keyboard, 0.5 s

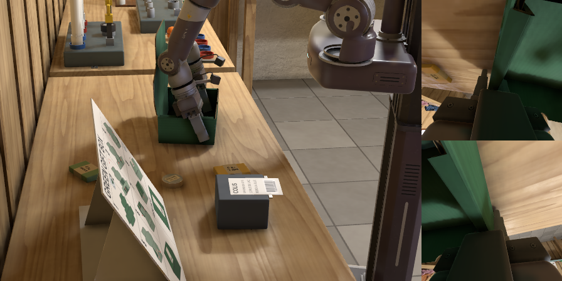R 4 747 1884, 34 94 -1, 5 -1 100, 13. L -4 738 1647, 39 91 -11, 9 9 99, 21. Base. Camera 1568, 1 42 91, 100 -2 0

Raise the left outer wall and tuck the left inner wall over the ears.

R> x5 L> f6 s7 k2 l1 x1
